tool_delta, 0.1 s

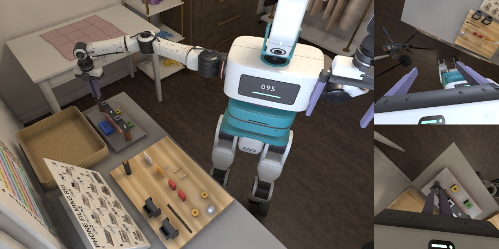R -479 908 1027, 0 100 0, 98 0 -17, 14. L 398 516 490, 0 100 0, -95 0 32, 128. Base. Camera 1052, -1 75 67, 100 1 0

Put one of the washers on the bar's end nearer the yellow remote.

R500500503500500500495 B500500500
